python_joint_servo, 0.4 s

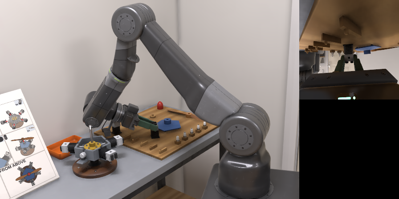R joints 7 55 87 -30 95 -20, 405 -214 874, -79 -40 -47, 45 -89 0, 25. Torso joints 405. Base. Camera -26 988 1424, 32 -89 -33, -94 -32 -6
arm.servo_j([0.130, 0.958, 1.521, -0.525, 1.651, -0.357])
arm.gripper.move(0.025)
torso.move(0.405)
base.move(0.000, 0.000, 0.000)

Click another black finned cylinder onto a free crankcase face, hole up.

arm.servo_j([0.093, 0.857, 1.567, -0.544, 1.553, -0.437])
arm.gripper.move(0.000)
